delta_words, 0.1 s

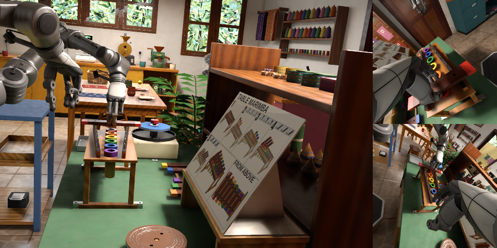R -316 185 984, -1 100 0, 37 1 93, 50, tips 13 18 134, 25 84 135, 7 84 135, -11 44 71. L -257 311 1405, 0 100 0, -20 0 98, 31, tips 15 -28 134, 26 -75 135, 7 -75 135, -11 -47 60. Base. Camera 521, 2 21 98, 100 -9 0

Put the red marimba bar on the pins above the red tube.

R close 1t499499500i500500500m500500500r500500500 L down 2 away 1 tipaway 0 close 15t501484496i499509498m500508497r500500500 B500500500
